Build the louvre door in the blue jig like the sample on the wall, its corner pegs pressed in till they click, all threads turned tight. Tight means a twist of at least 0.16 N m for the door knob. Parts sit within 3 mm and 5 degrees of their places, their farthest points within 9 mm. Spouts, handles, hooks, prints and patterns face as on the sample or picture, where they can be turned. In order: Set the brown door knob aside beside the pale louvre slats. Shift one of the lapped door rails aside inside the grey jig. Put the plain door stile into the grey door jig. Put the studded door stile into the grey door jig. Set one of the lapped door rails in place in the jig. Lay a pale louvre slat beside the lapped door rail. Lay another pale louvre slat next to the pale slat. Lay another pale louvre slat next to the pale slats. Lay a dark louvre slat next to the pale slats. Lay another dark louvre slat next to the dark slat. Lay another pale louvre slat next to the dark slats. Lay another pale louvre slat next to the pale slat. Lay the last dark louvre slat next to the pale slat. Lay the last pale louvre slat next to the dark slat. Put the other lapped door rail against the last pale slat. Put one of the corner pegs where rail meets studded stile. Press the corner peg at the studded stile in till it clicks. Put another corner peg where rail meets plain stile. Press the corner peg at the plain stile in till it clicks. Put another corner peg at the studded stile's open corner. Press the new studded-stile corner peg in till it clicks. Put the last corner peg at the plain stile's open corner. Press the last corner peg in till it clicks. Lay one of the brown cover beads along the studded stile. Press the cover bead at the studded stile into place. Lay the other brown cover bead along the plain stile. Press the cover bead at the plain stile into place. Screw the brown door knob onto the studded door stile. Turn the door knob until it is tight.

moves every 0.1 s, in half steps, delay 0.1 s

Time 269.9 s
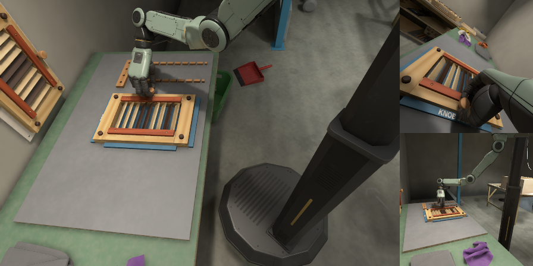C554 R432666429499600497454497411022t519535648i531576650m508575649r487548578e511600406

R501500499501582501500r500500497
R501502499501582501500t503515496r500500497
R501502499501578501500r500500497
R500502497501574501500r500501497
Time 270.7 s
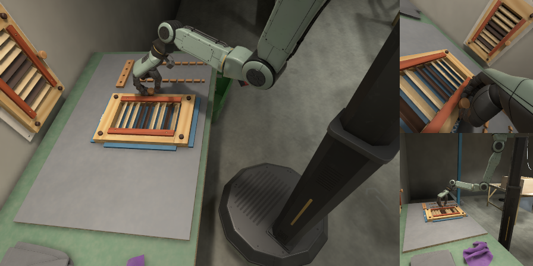C554 R433666429498600499400498504020t518535648i531575650m507574649r487549570e536613384

R500500497503554500500
R497502497503552500500i498492497r500502499
R497502497500552500500
R499500499500554500500
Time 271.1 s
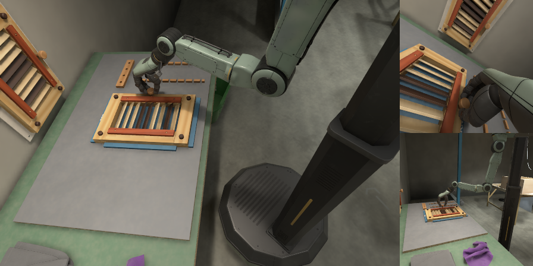C554 R433666429497600501410497544020t518535648i531575650m507574649r487551568e540614379

R499500499501554499500
R497500497501554499500
R497500497501556499500
R497500497501558499500
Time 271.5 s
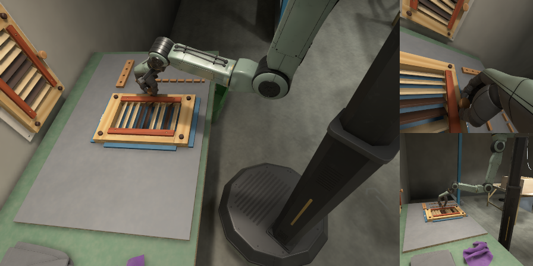C554 R433666429498600502435497576020t518536648i531576650m507574649r487552568e537614378

R496500498501562499500
R496502498501568499500
R496500498500572497500
R496500498500576497500
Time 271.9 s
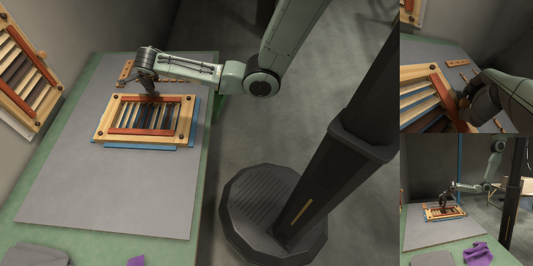C554 R433666429499600503479497598020t518536648i531576650m507574649r487552568e526611379

R494502500500582497500
R494500500499584499500
R496500501499584499500
R496500501500582497500
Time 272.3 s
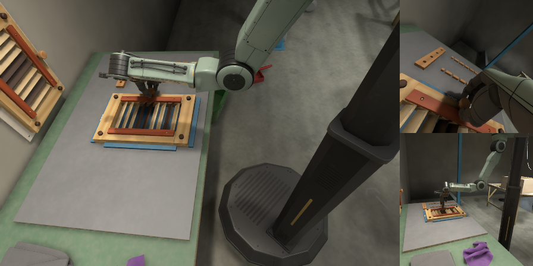C554 R433666429500600502540498592020t517536648i530576650m507574649r487552568e506603382

R496500501500578497500
R496500501500556497500
R497500500499526499500
hold
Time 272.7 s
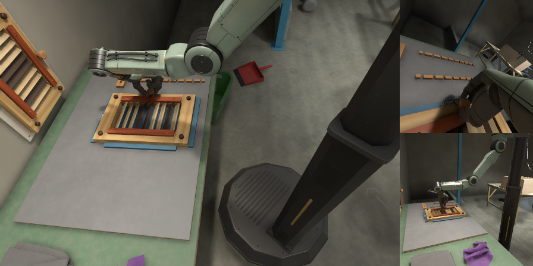C554 R432666429502600502578497563020t517536648i530576650m507575649r487552568e492594386

Rt505515496i499491498
Rt505514496
R499500501500496500500t502507498i499496499m500497499
R499500501500492500500t499500500i499500500m499500500
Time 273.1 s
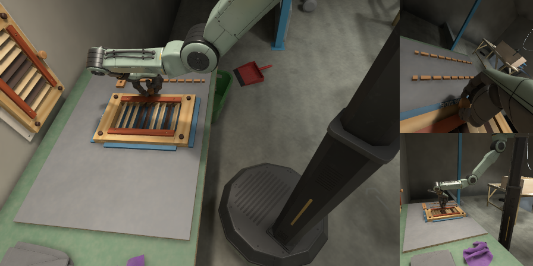C554 R433666429502600502578497562020t518536648i531576650m507575649r487552568e492594386

R497500500500482500500t500499500i500501500m500501500
R497500500500466500500
R499500499500446500500t500499500i500501500m501501500
R500500500500430500500t500498500m500501500
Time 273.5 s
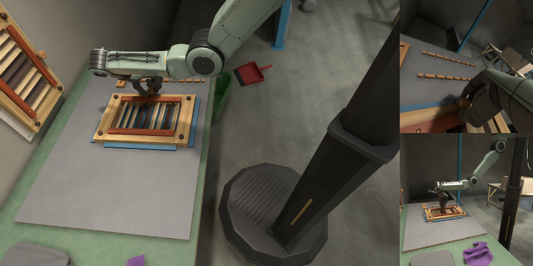C554 R432666429502600502564497576024t518534648i531578650m507577650r487552568e500600383

R501500501500420500500t500496500i500504499m500503499
R503502500501416501500t500497500m500503499
R501502499501416501500i500502500
R503500500501420501500t501500500i500501500m501503500r500498505
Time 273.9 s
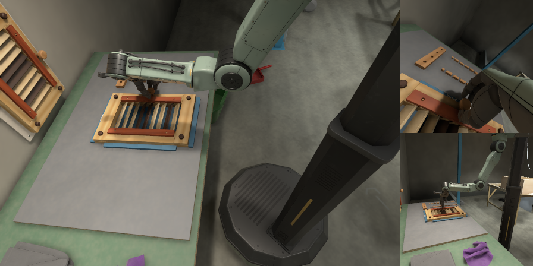C554 R432666429501600502509498600031t518531648i531581649m507580649r487552568e520609379

R503500500501426501500m501502501r500499506
R503502500501430501500t501499500i500501500r500499506
R501502501499434501500r500499506
R501502501499438501500t501499500r500498505
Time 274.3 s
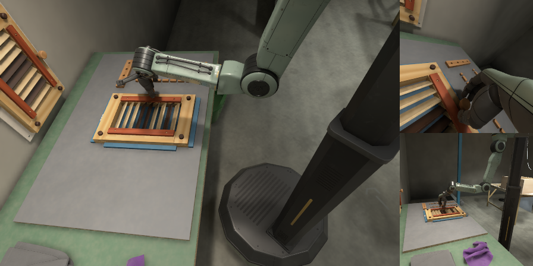C554 R433666429499600503454497589032t518531648i531582649m508582650r487550574e534613378

R501502501500442503500r500498505
R501502499499446501500
R500502500499448501500
R501500501499448501500
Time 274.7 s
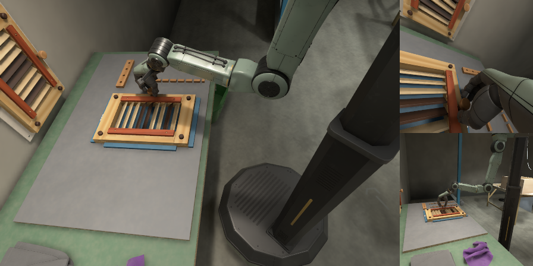C554 R433666429498600502421497561033t519530648i531582650m508582650r487548580e540614379

R501500501500448500500
R501500501500448500500
R501502501500446500500
R500500503499444501500
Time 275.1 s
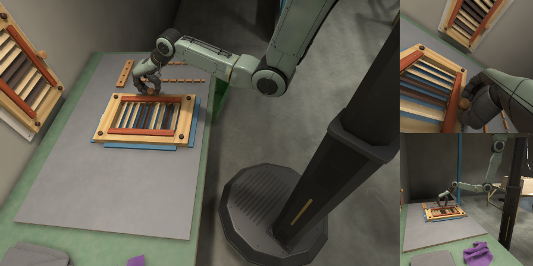C554 R433666429497600501403497525033t519530648i531582650m508582650r487548580e538614382

R499500501499444499500
R501502501499440499500
R501500501500434500500
R500500503500428500500
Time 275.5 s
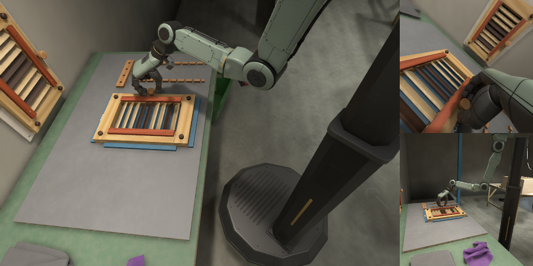C554 R433667429497600500402497481033t519530648i531582650m508582650r487548580e531611390

R499500501499424499500
R499500501499420499500
R500500503499416499500
R499500501500418497500
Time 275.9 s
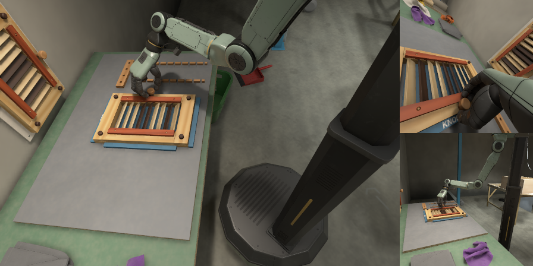C554 R433667429497600498429497429033t519530648i531582650m508582650r487548580e516603403

R500498500500422497500
R500498500500428497500
R500498500499436499500
R499500499500440497500
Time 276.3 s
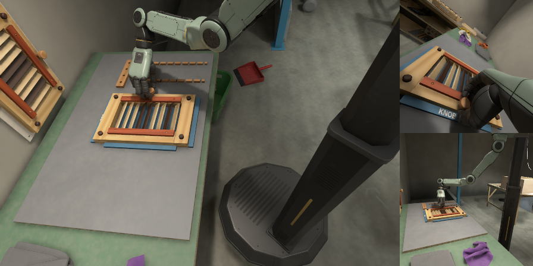C554 R432666429499600497479497402033t519530648i531582650m508582650r487548580e500590413

R500500500501454499500
R500498500500476500500
hold
hold
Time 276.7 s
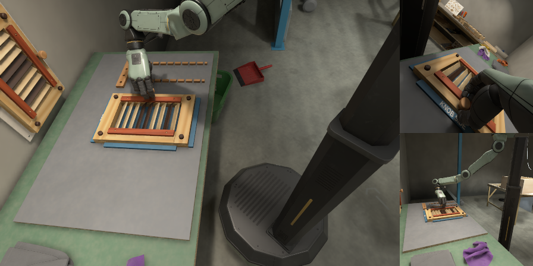C554 R432666429500600497507497400033t519530648i531582650m508582650r487548580e492583415

hold
R500500500501502499500t500502500i500498500m500497500
R500500500501506499500t500504500i500496500m500495500
R500500500500510500500m500495500
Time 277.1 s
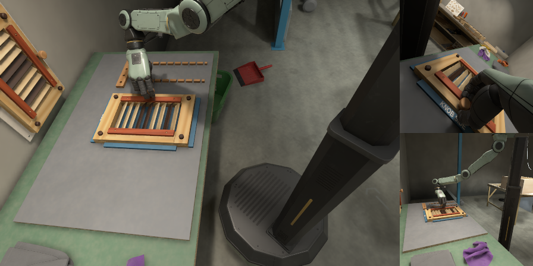C554 R432666429500600497505497400031t519531648i531581650m508581650r487548580e493583415

R501500499500514500500t500503500i500496500m500495500
R500500500500526500500t500503500i500496500m500495500
R501500501500540500500t500498500i500496500m500498499
R503500500500556500500t500501500i500499500m500498499
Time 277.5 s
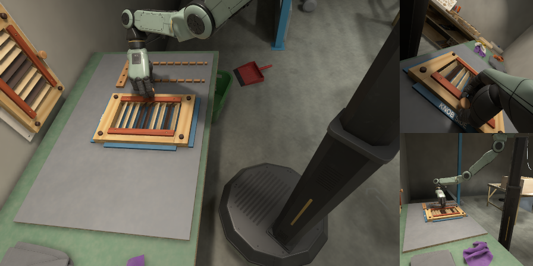C554 R432666429500600497489497401024t519534648i531577650m508576650r487548580e499590413

R503502500500566500500t501508498i499497499m500495498r500501497
R501502501500572500500t502515496i499495498m500492497r500500496
R500502500501578501500t502515496i499494498
R501500499501582501500i499493498m499491497r500500497
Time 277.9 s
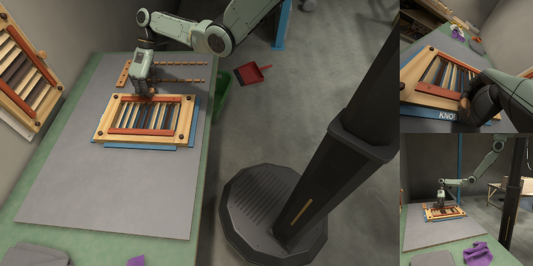C554 R433666429499600498442498418021t519535648i531576650m509576650r487549577e515603403

R501500499501580501500m499491497r500500497
R501500499501578501500r500500497
R501500499501576501500t501514496r500500497
R500500500501570501500r500501497
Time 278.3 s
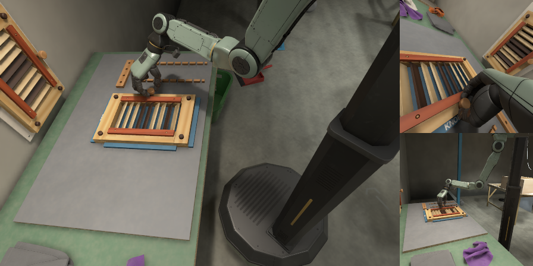C554 R433666429498600499406498466021t519535648i531575649m508575650r487548573e530611391

R500500500501566501500
R500500500501562501500r500501497
R499500499501556501500
R499500499501554501500
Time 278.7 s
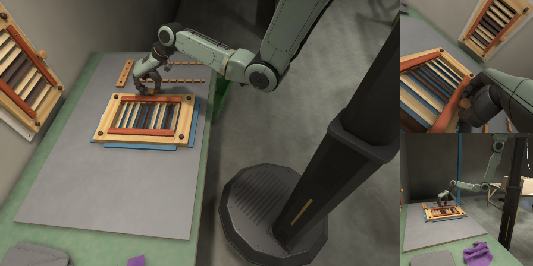C554 R433666429497600500401497514021t519535648i531575649m508575650r487550570e538614382

R499500499500554500500r500501498
R499500499500552500500
R499500499501552499500
R499500499501554499500
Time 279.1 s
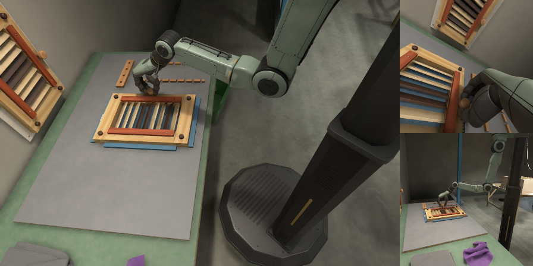C554 R433666429497600501415497552021t519535648i531575649m508575650r487551567e540614379

R499500499500554500500
R499500499500556500500
R499500499500558500500
R499500499500562500500
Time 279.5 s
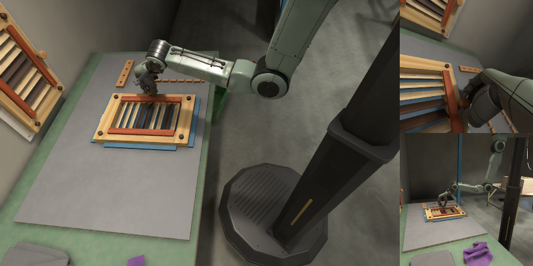C554 R433667429498600502443497582021t518535648i531575649m508575650r487551567e535614378

R499500499499566499500
R499500499500572497500
R499500499500578497500
R497500500499582499500
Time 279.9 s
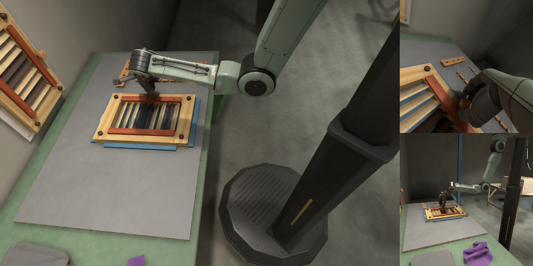C554 R433667429499600503492497600021t518535648i531575649m508575650r487551567e522610379

R497502500499584499500
R497500500499584499500
R497500500499582499500
R497500500497578497500
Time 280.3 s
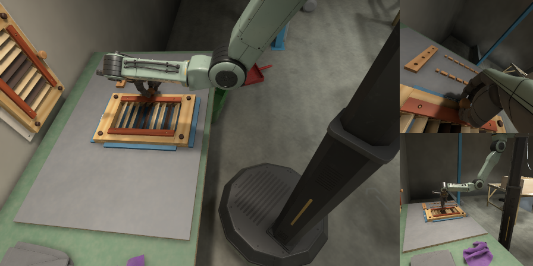C554 R432667429500600504552497585021t518535648i531575649m508575650r487551567e501600383

R500500500497560497500
hold
R499500499497508500500
hold
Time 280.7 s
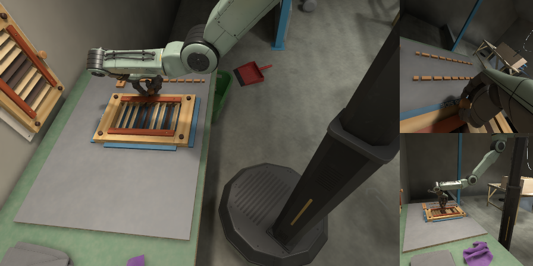C554 R432667429502600503578496563021t518536648i531575649m508575650r487551567e492593386

hold
R499500499499496499500t501507498i499497499m500495498
R499500499499488499500t499500500i500500501m500500501
R500500500500474500500t500499500i500501500m500501500
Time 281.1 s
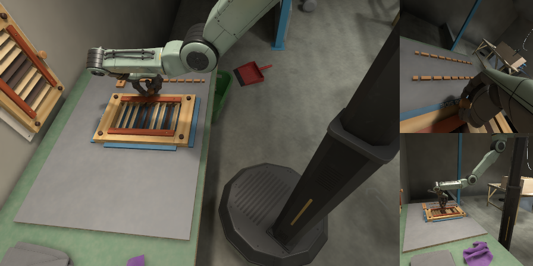C554 R432667429503600502577496564021t518535648i531576650m508576650r487551567e493594386

R501500499499458501500
R501502499499440501500t500499500i500501499m500501499
R500502500500426500500t500499500
R501500499500418500500t500496500i500503500m500503500
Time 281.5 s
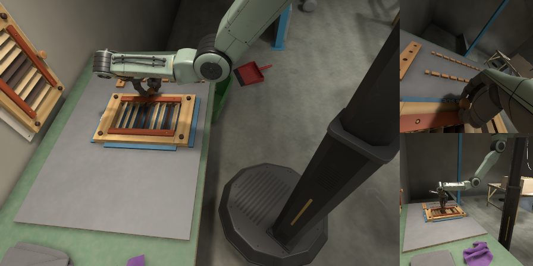C554 R432667429502600502549497587025t518534648i531578650m508578650r487551567e507603381

R501500499501416501500t500497500m500503500
R503502500501418501500t500498500m500503500
R503502500501420501500t500501500i500501500m500502500r500499503
R503500500500426503500t501500500i500501500m500502500r500499506
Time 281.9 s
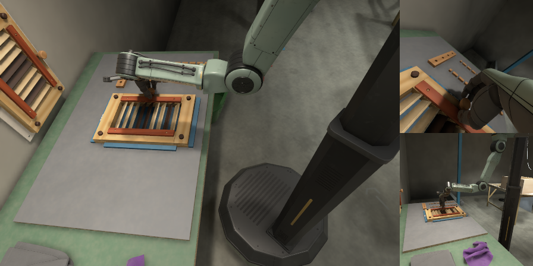C554 R432666429501600503488497599031t518531648i531580650m508581650r487551567e526611379

R503500500499432501500t501500501i500502500r500500508
R501502501500436500500t501499501r500499507
R501502501500440503500r500499506
R501502501500442503500
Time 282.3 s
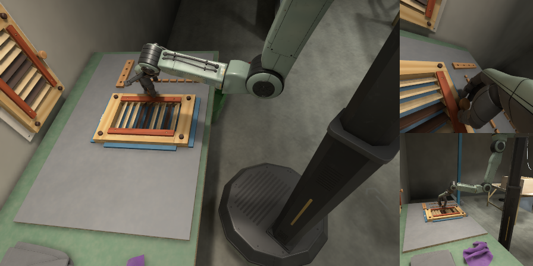C554 R433666429499600503441497580033t519530649i531582650m508582650r487549576e537614378

R501502501499444501500
R501500501499446501500r500500501
R501500501499448501500
R501502501500448500500
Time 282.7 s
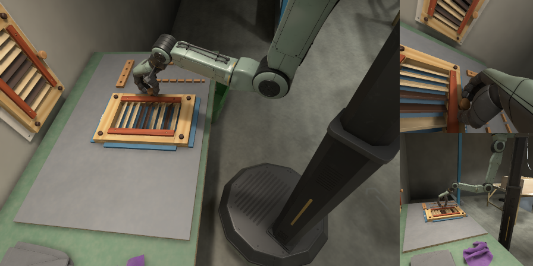C554 R433666429497600502413497549033t519530649i531582650m508582650r487549579e540614380

R501502501500448500500
R501500501499446499500
R501500501499444499500
R499500501499440501500
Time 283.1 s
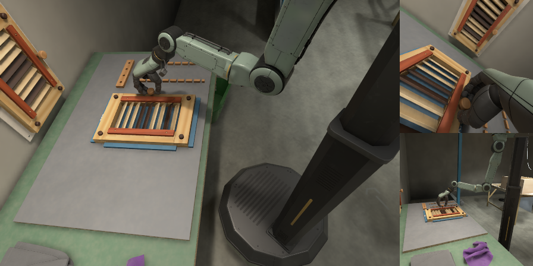C554 R433666429497600501401497510033t519530649i531582650m508582650r487549579e536613384

R499500501499436501500
R500500503499432499500
R500500503499428499500
R499500501499422499500
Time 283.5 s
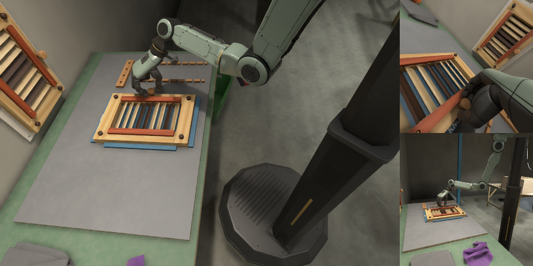C554 R433667429497600499408497461033t519530649i531582650m508582650r487549579e526609394

R501500501500416497500
R500498503500416497500
R499498501499420499500
R499500499499424499500
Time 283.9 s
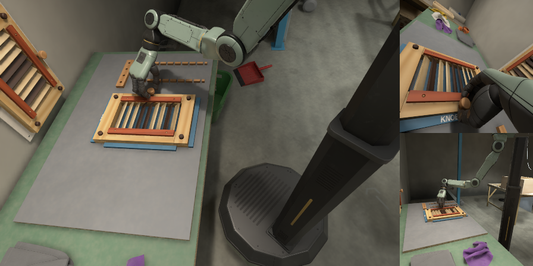C554 R433667429498600498448497415033t519530649i531582650m508582650r487549579e510599407

R500500500500432497500
R500498500500440497500
R499498499500444497500
R500498500500464500500
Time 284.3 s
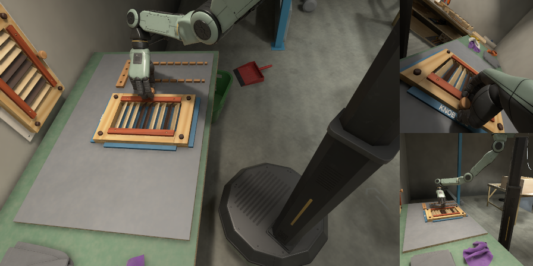C554 R433667429500600497495497400033t519530649i531582650m508582650r487549579e494585415

hold
hold
R501498499501500499500
hold
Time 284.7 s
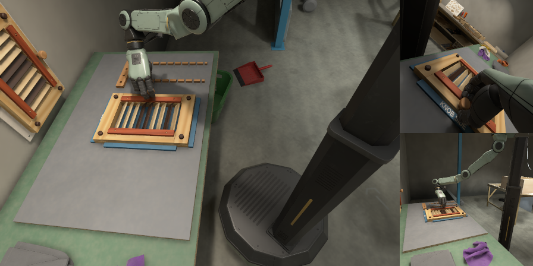C554 R433666429500600497506497400033t519530649i531582650m508582650r487549579e492583415

Rt500502500m500498500
R499502501500502500500t500506500i500496500m500495500
R499502501500504500500m500495500
R500500500500508500500t500505500i500496500m500494500
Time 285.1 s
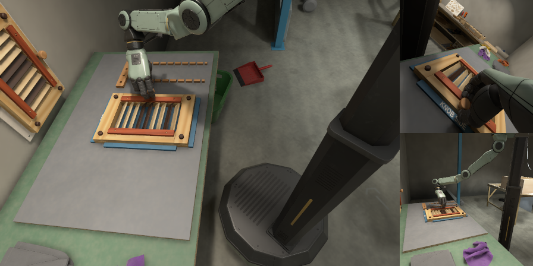C554 R432667429500600497505497400027t519533649i531580650m508579650r487549579e492583415

R501498499500514500500t500499500i500496501m500494500
R501500499500526500500i500496500m500499499
R501500501500540500500t501500499i500495500m500500499
R501500501500554500500t501506499i499498499m500497499
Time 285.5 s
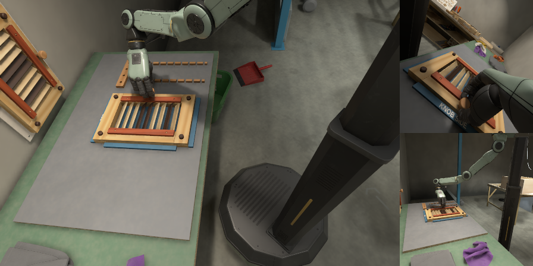C554 R432667429500600497490497401024t519533649i531576650m508576650r487549579e499590413

R501500501500564500500t501512497i499495498m500493498r500500498
R503502500501570501500t502517496i498492497m500491497r500500496
R501502499501576501500t502518495i499491497m500490496
R501500499500582503500r500500497
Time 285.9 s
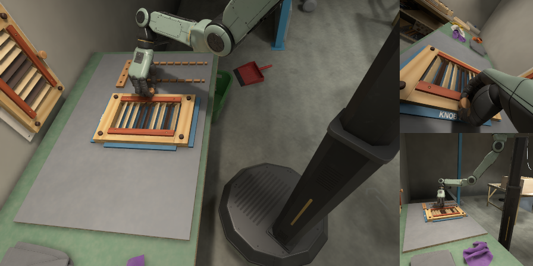C554 R433667429499600498444498418021t519536648i531576650m508575650r487549576e515602404

R501500499500580503500r500500497
R501502499501578501500r500500497
R500502497500574500500r500500497
R500500497500570500500i498492498r500501497
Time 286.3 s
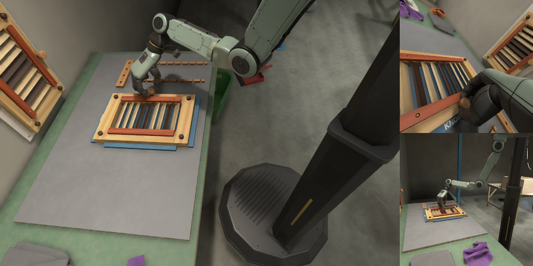C554 R433667429498600499407498464021t519536648i531575650m508575650r487549573e530611391

R500500497501566501500
R500500497503562500500r500501497
R499500499503558500500
R499500499501554501500
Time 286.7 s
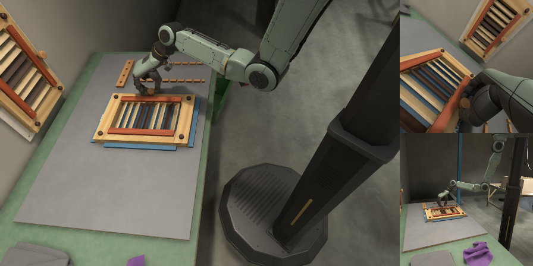C554 R433667429498600500401498513021t518536648i531575650m508575650r487550569e538614383

R499500499501552501500r499502499
R499500499501552499500
R499500499501554499500
R499500499503554500500
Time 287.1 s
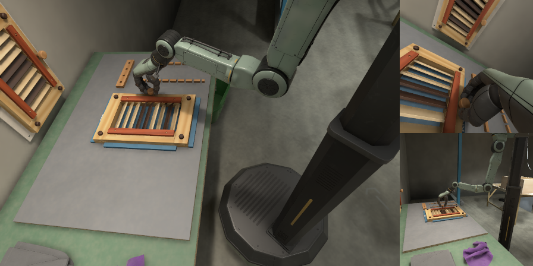C554 R433667429498600501414498551021t518536648i531575650m508575650r486552568e540614379

R499500499503554500500
R499500499501554499500
R497500500501558499500
R497502500501560499500
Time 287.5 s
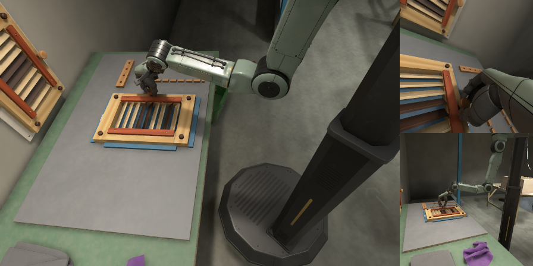C554 R433667429498600502442497582021t518536648i531575650m508575650r486552568e536614378

R497500500500566497500
R497500500500570497500t504517495r500500499
R496502498501576499500
R497502500501582499500
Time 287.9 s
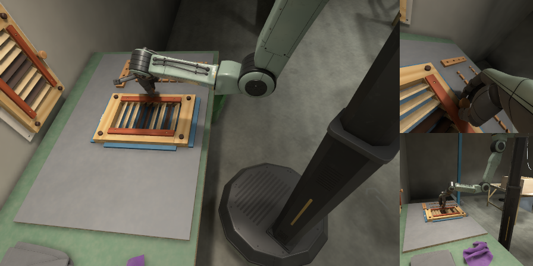C554 R433667429499600503490497599021t519535648i531575650m508575650r486552567e522610379

R497500500500584497500
R496500501499584499500
R496500501499582499500
R497500500499576496500
